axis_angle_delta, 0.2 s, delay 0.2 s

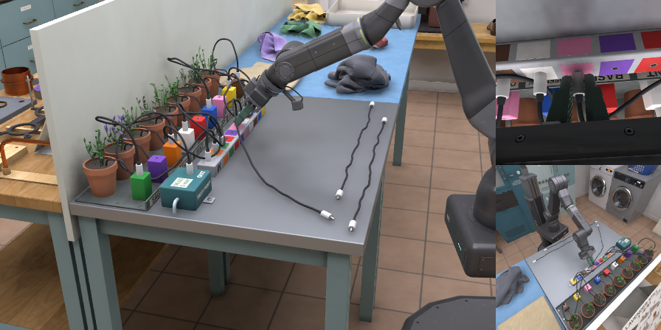R 707 -194 53, 63 -13 -76, 21 98 0, 12. Base. Camera 535 1300 640, 9 -90 -43, -100 -9 -3

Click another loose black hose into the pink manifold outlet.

position: -0.2 0.1 -1.9; rotation: 0.12 0.99 0.04 2.3; gripper: 0.0
base: 0.0 0.0 0.0
